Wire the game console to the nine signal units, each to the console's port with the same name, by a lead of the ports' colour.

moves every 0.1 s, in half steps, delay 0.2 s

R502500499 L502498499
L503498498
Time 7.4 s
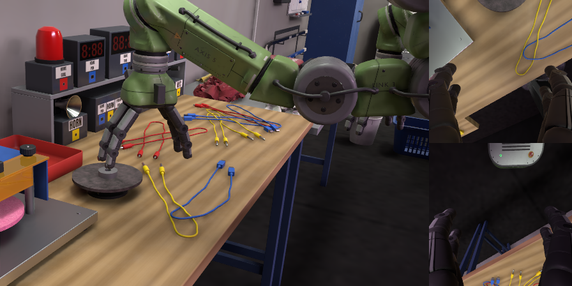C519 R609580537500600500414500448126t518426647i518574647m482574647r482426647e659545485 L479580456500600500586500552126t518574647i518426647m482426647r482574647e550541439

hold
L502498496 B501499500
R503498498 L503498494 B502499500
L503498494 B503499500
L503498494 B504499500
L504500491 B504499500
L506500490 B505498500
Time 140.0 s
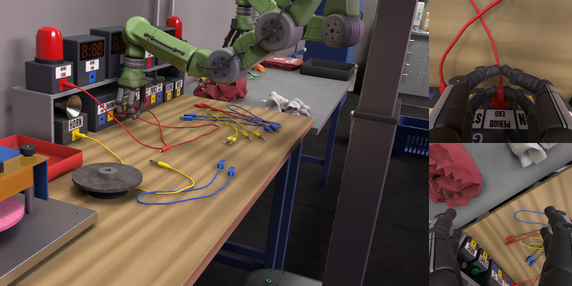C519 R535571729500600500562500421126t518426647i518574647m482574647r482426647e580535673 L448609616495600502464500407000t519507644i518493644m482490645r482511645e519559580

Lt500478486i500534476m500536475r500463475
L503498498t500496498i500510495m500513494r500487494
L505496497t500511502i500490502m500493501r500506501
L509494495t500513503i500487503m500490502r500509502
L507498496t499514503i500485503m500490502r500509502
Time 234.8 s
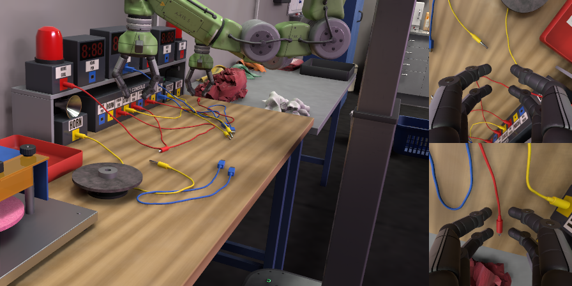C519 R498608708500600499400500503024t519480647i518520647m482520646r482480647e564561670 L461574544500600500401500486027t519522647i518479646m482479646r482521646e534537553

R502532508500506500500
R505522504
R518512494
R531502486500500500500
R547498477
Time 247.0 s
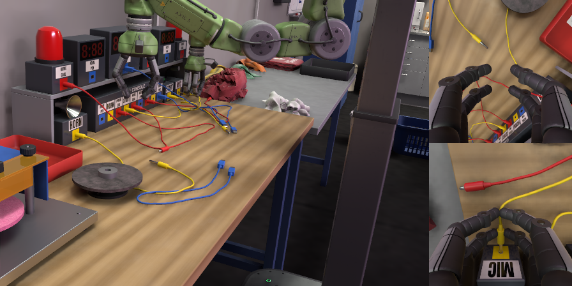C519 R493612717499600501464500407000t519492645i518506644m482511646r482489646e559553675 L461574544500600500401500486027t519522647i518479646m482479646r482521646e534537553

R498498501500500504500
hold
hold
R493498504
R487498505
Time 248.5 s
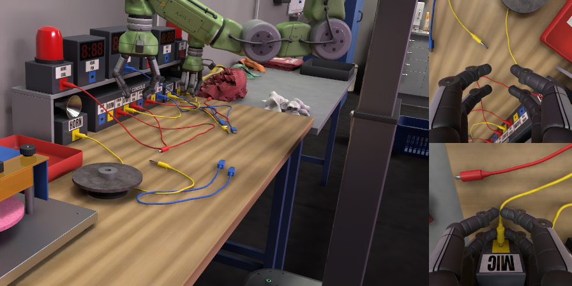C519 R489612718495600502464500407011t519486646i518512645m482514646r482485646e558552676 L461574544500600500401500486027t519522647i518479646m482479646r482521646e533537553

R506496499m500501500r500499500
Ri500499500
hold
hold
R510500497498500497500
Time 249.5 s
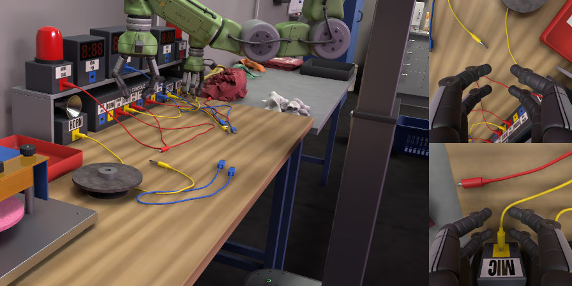C519 R493612717498600501463500407024t518480647i518520647m482520647r482480646e560553675 L461574544500600500401500486027t519522647i518479646m482479646r482521646e534537553

Rt500503499i500496499m500496499r500504499
Rt500502500i500498500m500498500r500501500
Rt500504500i500496500m500496500r500504500
R503498498i500496501m500497501r500503501
Rt500504501i500496501m500496501r500503501
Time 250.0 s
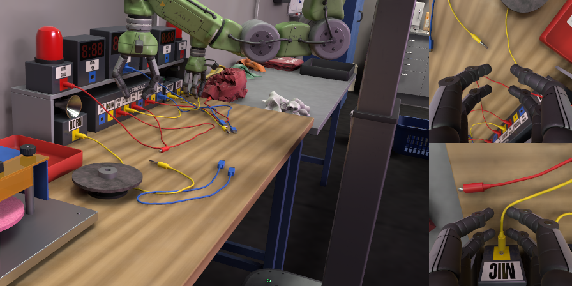C519 R494612717498600500463500407015t518485646i518516646m482515646r482485646e560553675 L461574544500600500401500486027t519522647i518479646m482479646r482521646e534537553

Rt500504500i500495500m500496500r500504500
Rt500504500i500494499m500495500r500505500
Rt500505500i500493499m500494500r500505500
Rt500505500r500505500
Rt500505500i500494499m500500499r500500499
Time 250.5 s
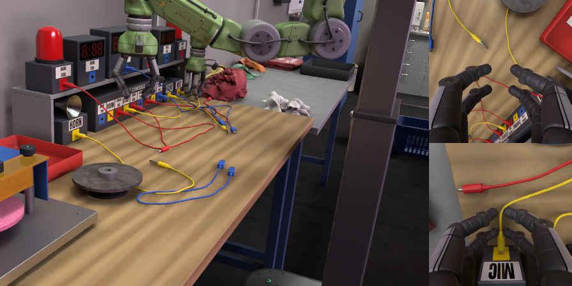C519 R494612717498600500463500407005t518490646i518511647m482510647r482489647e560554675 L461574544500600500401500486027t519522647i518479646m482479646r482521646e534537553

Rt501506500i500493499r500500499
Rt501506499m500500499
Rt501507499i500497499
Rt500506497i500490496m500493498r500506498
Rt500508496i500486494m500488496r500511497
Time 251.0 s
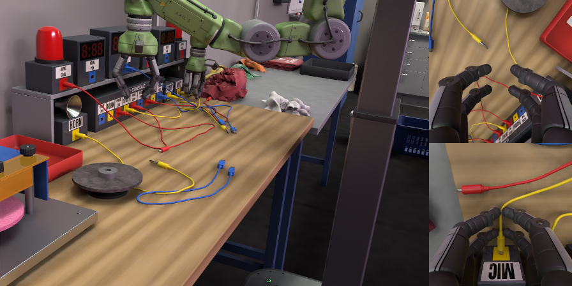C519 R494612717498600500463500407000t518495648i518511649m482511647r482489647e560554675 L461574544500600500401500486027t519522647i518479646m482479646r482521646e534537553

Rt500506497i500488495m500492497r500507498
Rm500492497r500507498
hold
Ri500488495
Rr500507497
R501498502t500507497m500491497
R495498503r500508497
R487496505i500487495
R480494509t500508496i500486494m500490496r500509496
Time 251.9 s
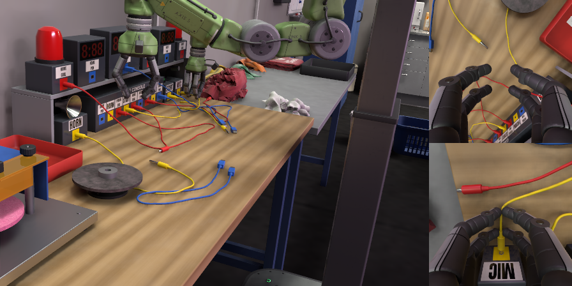C519 R494612717498600500463500407000t518495648i518510648m482509647r482491647e560553675 L461574544500600500401500486027t519522647i518479646m482479646r482521646e534537553

R474492511i500485494m500489495r500510496
R472492512t500509495i500485493m500488494r500511495
R470492513t500509496m500488495
R478494511
hold
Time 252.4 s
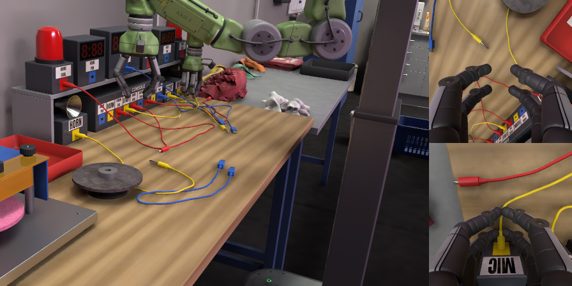C519 R490612718499600500463499407000t519496647i518509648m482509647r482491647e555551677 L462574544499600500401499486027t519522647i518479646m482479646r482521646e534537553

hold
R483492507
R485492506t500508496
R495496503t500502498i500491495m500493497r500506497
R503498501t500492499i500502498m500503499r500497499
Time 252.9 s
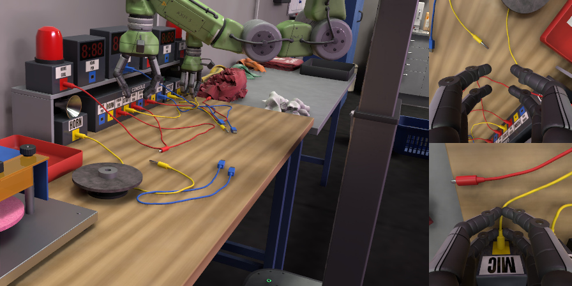C519 R490612718499600500463499407000t519496647i518509648m482509647r482490647e555550677 L462573544499600500401499486027t519522647i518479646m482479646r482521646e533537553

R504500500t500486500i500510499m500510500r500491500
Rt499486500i500512499m500511500r500490500
Ri500512499m500510500r500491500
R506496499t500496500i500505500m500505500r500496500
R508494498i500501500m500501500
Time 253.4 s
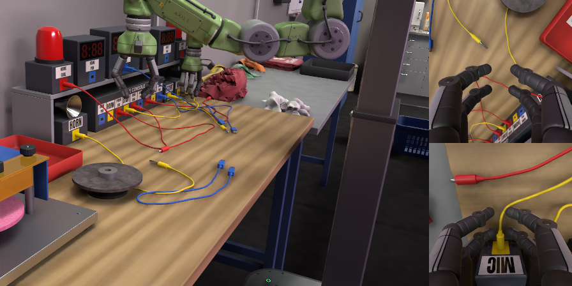C519 R490612718498600501463500407024t518480647i518520646m482519646r482480646e557552676 L461574544500600500401500486027t519522647i518479646m482479646r482521646e534537553

R508494498
R502498499r500501500
R497502502t500501500
hold
R500500500
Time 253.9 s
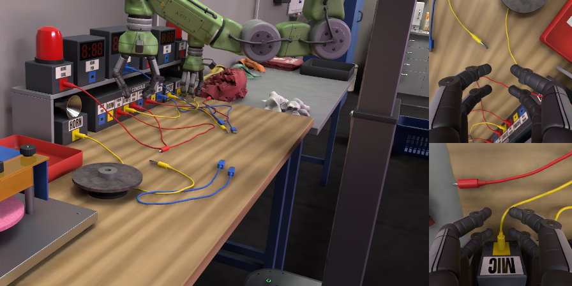C519 R491612718498600501463500407024t519480647i518520646m482520647r482480646e557552676 L461574544500600500401500486027t519522647i518479646m482479646r482521646e534537553

hold
R503498498
R506496499
R508492498
R516486495500506500500
R521480492500516500500
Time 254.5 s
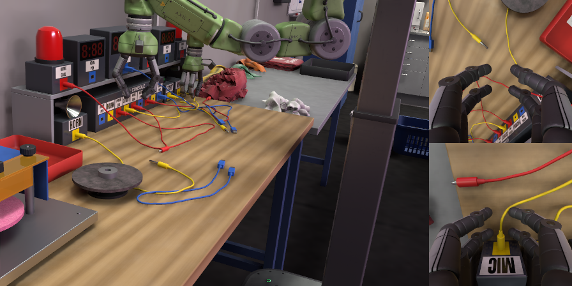C519 R491612718498600500463500407023t519481647i518520646m482520646r482481646e558552676 L461574544500600500401500486027t519522647i518479646m482479646r482521646e534537553

R527480491499540498500
R525478492499562498500
R525478492499574498500
R526478494499576498500
R527480495499578498500
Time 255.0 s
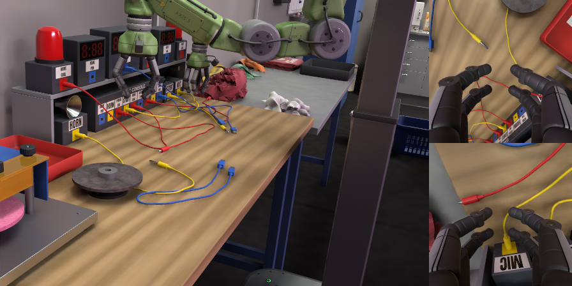C519 R497607716499600501433500425023t519481647i518520646m482520647r482481646e562554673 L461574544500600500401500486027t519522647i518479646m482479646r482521646e534537553

R528480497497578499500
R531488498497576499500
R530494503497574499500
R524508505497572499500
R513520506497566499500
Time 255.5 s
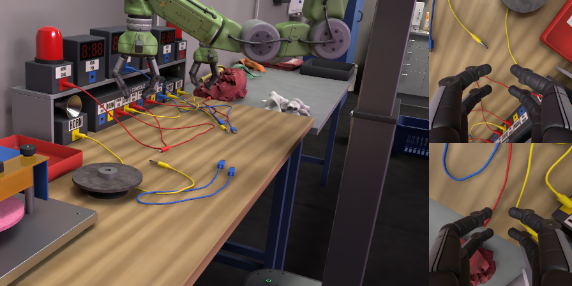C519 R504602715499600500401499488023t519481647i518520646m482520647r482481646e567557672 L461574544500600500401500486027t519522647i518479646m482479646r482521646e534537553

R505524504499546498500
R503522501500524500500
hold
R503502501
hold
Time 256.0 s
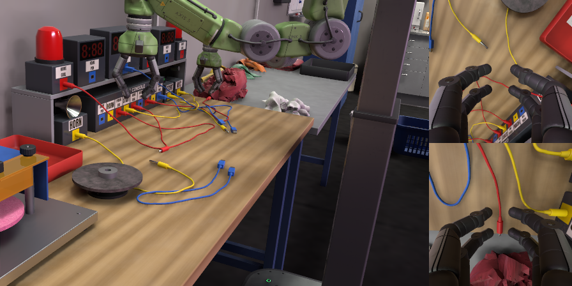C519 R506608716500600498405500531023t519481647i518520646m482520647r482481646e568560672 L461574544500600500401500486027t519522647i518479646m482479646r482521646e534537553

R502498499500500500500
R502502499
R503516501500502500500
R504530502500506500500t500503500i500498500m500497500r500502500
R504528502t500505500i500496500m500495500r500504500
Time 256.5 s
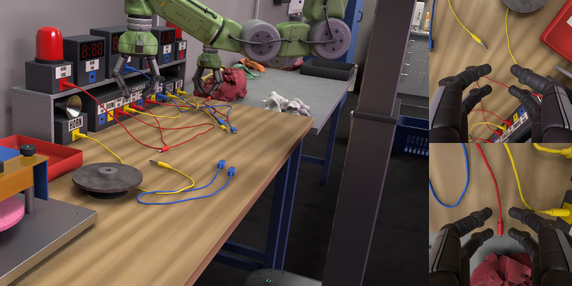C519 R506608716500600499405500531023t519481647i518520646m482520647r482481646e568560672 L461574544500600500401500486027t519522647i518479646m482479646r482521646e534537553

R503522501t500505500i500496500
R503520501t500505500i500496500m500495500r500504500
R502518499t500504500i500496500m500495500r500504500
R503512498i500496500r500504500
Ri500496500
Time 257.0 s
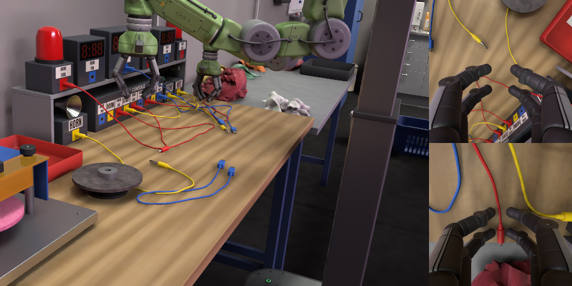C519 R506615717499600499406500534012t519487647i518515646m482514646r482485646e568562672 L461574544500600500401500486027t519522647i518479646m482479646r482521646e534537553

R504514500t500504498i500495498m500494498r500505498
Rt500508496i500489495m500488495r500511495
Rt500512494i500485492m500482492r500516492
R505508497t500510496i500487494r500516493
R505490497
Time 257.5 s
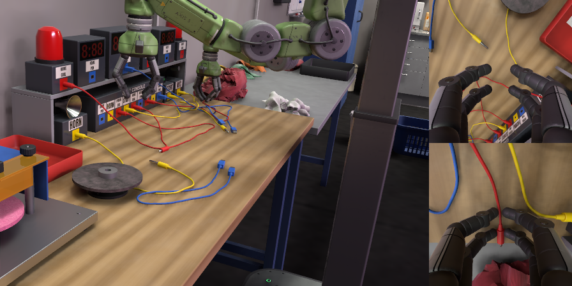C519 R506615717499600500406499533000t519492645i518508644m482512645r482488645e568562672 L461574544500600500401500486027t519522647i518479646m482479646r482521646e534537553

R505470497497496499500
R504446500498472501500
R503436498498446501500m500483493r500516494
R502434496500432500500
R502436496499428498500
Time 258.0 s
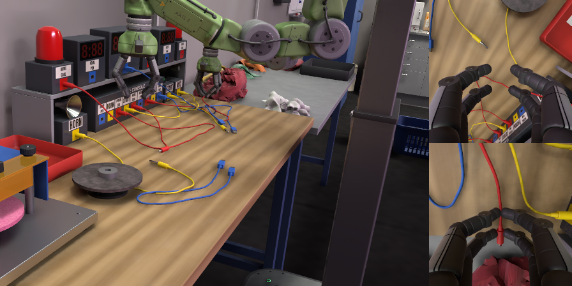C519 R507608717499600498402500520000t519494644i518508644m482511645r482488645e568559672 L461574544500600500401500486027t519522647i518479646m482479646r482521646e534537553

R501438497499426498500r500517493
R501438497500426500500i500487494
R501438497500426500500t500508496
R498440497499426498500
R492440498499426498500
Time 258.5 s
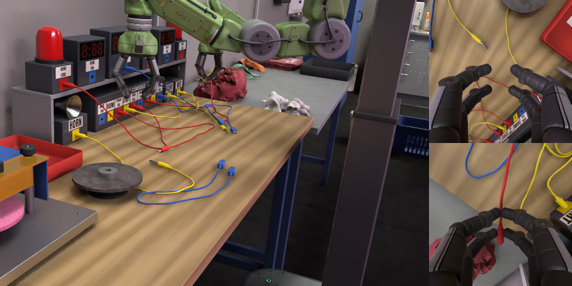C519 R507591716500600499411500454000t519494644i518508644m482511646r482488646e566549673 L461574544500600500401500486027t519522647i518479646m482479646r482521646e534537553

R486440499500428500500
R471448506500438500500
R458460511500450500500
R457476514500472500500
R468490512500490500500
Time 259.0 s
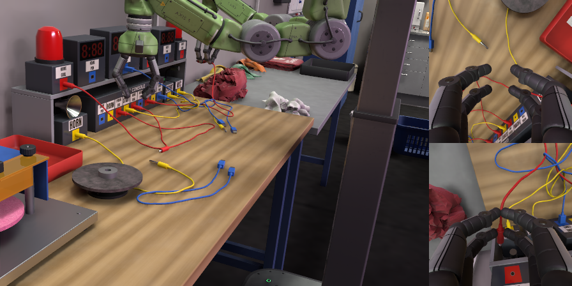C519 R500575717502600499460500409000t519494644i518508644m482511646r482488646e560535676 L461574544500600500401500486027t519522647i518479646m482479646r482521646e534537553

R483498507
Re501482497
Re503484498
hold
R502498499501500502500
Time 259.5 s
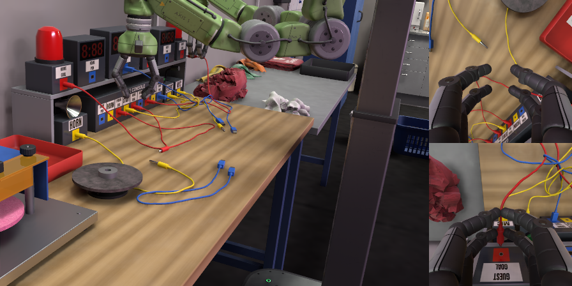C519 R495574719502600499464500407000t519494644i518508644m482511646r482488646e556531678 L461574544500600500401500486027t519522647i518479646m482479646r482521646e534537553

hold
hold
hold
hold
R497498502501498506500
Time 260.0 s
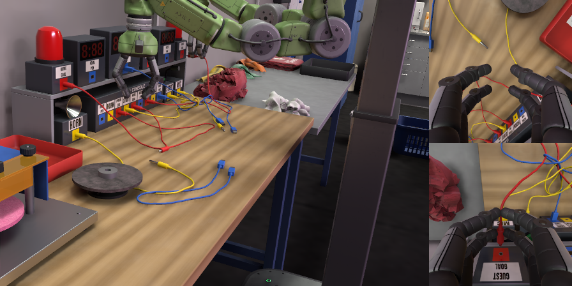C519 R495574718502600499464500407000t519494644i518508644m482511646r482488646e557531678 L461574544500600500401500486027t519522647i518479646m482479646r482521646e534537553

R488500507504494511500
R485500506503496510500
R487498505
R491498505
R493500504
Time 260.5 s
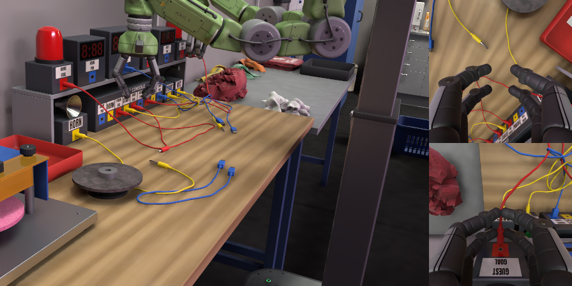C519 R492574720496600501466500406000t519494644i518508644m482511646r482488646e556533678 L461574544500600500401500486027t519522647i518479646m482479646r482521646e534537553

R496500500
R498498501
hold
hold
hold
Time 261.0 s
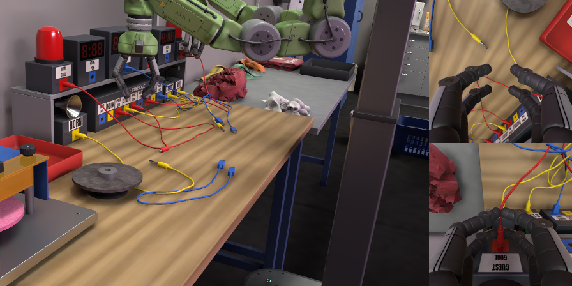C519 R491574721496600501466500406000t519494644i518508644m482511646r482488646e555533679 L461574544499600500401500486027t519522647i518479646m482479646r482521646e534537553

R498498501
hold
R497498502
R495498503
hold
hold
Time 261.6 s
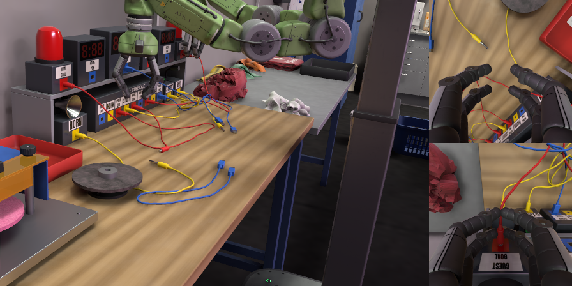C519 R490574721496600501466500406000t519494644i518508644m482511646r482488646e554532679 L461574544499600500401500486027t519522647i518479646m482479646r482521646e534537553

hold
R501500502r500516493
Rt500503498i500493497m500489495r500511495
R503498501t500494501i500504500m500500499r500500499
Rt500487502i500511502m500507501r500493501
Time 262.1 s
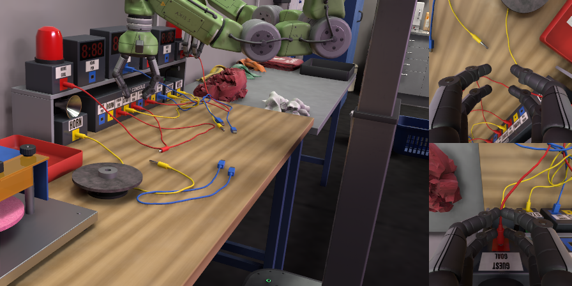C519 R490574721496600501466500406000t519494644i518508644m482511646r482488646e555533679 L461574544500600500401500486027t519522647i518479646m482479646r482521646e534537553

Rt499487502i500513503m500508501r500492501
Ri500510502m500508501r500492501
Rt500497501i500504501m500504501r500496501
Rm500501500r500499500
Rt500501500
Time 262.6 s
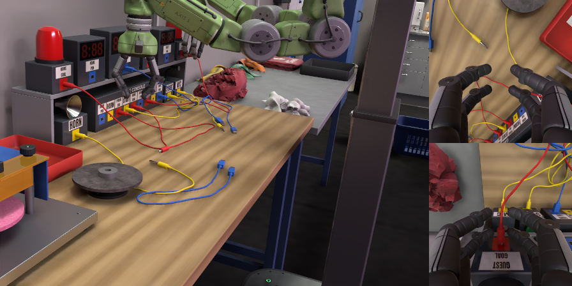C519 R490574721496600501466500406024t518480647i518520647m482520647r482480647e555533679 L461574544500600500401500486027t519522647i518479646m482479646r482521646e534537553

hold
hold
R503504498501502502500
R505506497501506502500t500503500i500497500m500497500r500503500
Rt500506500i500495500m500495500r500505500
R503500498i500495500m500495500
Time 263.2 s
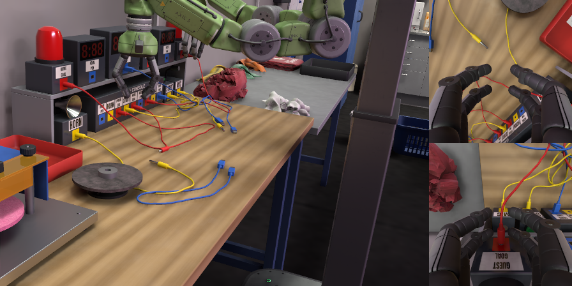C519 R490575721495600502465500406023t518481647i518519647m482519647r482480647e555534678 L461574544500600500401500486027t519522647i518479646m482479646r482521646e534537553

R502500499t500506500i500495500m500495500r500505500
Ri500495500m500495500r500505500
Rt500505498i500492497m500492497r500507497
Rt500515492i500478489m500478489r500522489
Rt500499500i500499500m500498500r500503500
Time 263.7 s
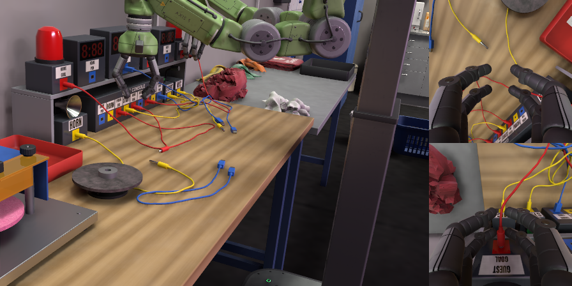C519 R490575721495600502464500407008t518489647i518513647m482513647r482487647e555534678 L461574544500600500401500486027t519522647i518479646m482479646r482521646e534537553

Rt500499501i500500501m500497500r500502500
Rt500507497i500489495m500486494r500513495
Rt500516492i500477488m500474486r500525487
Rt500498501i500503501m500498500r500502500
Rt501496502
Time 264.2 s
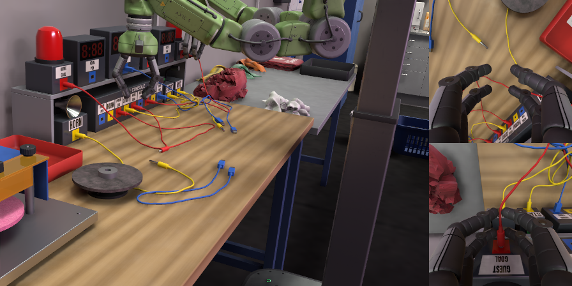C519 R490575721495600502464500407001t518492645i518508645m482512647r482488646e555534678 L461574544500600500401500486027t519522647i518479646m482479646r482521646e534537553

Ri500504502
R503500501i500503501
Ri500501501m500497499
R502500499t500501500i500499500r500503500
Rm500496498r500504499
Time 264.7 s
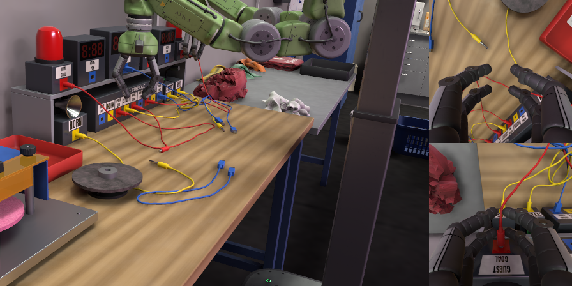C519 R490575721495600502464500407008t519488647i518512647m482513648r482487647e555534678 L461574544500600500401500486027t519522647i518479646m482479646r482521646e534537553

R503498501
Rm500495498
Rr500504499
R502498499t499502500i500498500m500496499
R500496500499500498500t499506500i500494500m500498499r500503499
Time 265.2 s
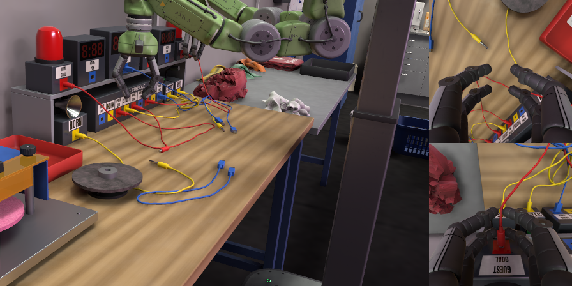C519 R490576721495600502464500407006t519489647i518511647m482513647r482488647e555534678 L461574544500600500401500486027t519522647i518479646m482479646r482521646e534537553

R498496501497500495500r500502499
R494496501497500495500t500506499i500493499
R489496504t500507499i500492499
R487496505t500505498i500493497m500495498r500505498
R484496505t500520489i500470483m500473487r500527486
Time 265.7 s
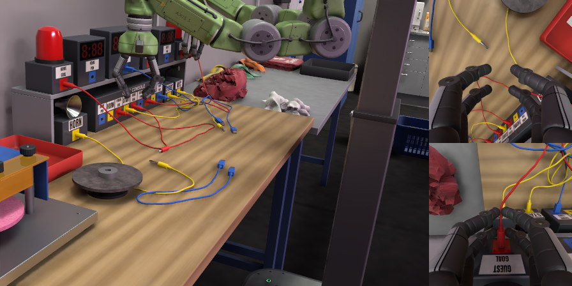C519 R489575721498600500463500407000t518493648i518509648m482513647r482488647e553531680 L461574544499600500401499486027t519522647i518479646m482479646r482521646e534537553

R489496504t500533476i500453462m500456469r500544468
Rt500539468i500447449m500450457r500550456
Rt500538469i500448450m500452458r500548457
R494486501t500536472i500450453m500455460r500544460
Rm500457461
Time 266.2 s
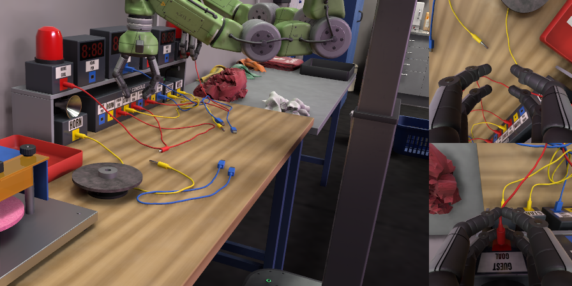C519 R488577722500600499463499407000t519497646i518506647m482505644r482497644e551531681 L461574544500600500401500486027t519522647i518479646m482479646r482521646e534537553

hold
R496484500
R500494500
R503498501t500531477i500454461m500462468r500537468
R504496500t500512491i500476484m500481488r500518488
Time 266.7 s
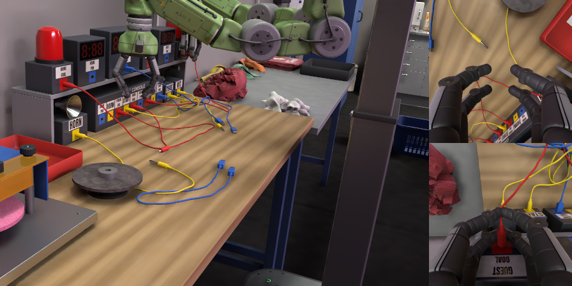C519 R488577722500600499463499407000t519497646i518506647m482505644r482497644e551532681 L461574544500600500401500486027t519522647i518479646m482479646r482521646e534537553

Rt500491500i500504498m500506500r500492501
Rt500484501i500514500m500515502r500483503
Rt499482502i500517501m500519503r500480503
Rt499485502m500516503r500483503
Rt500496500i500505500m500506501r500494500
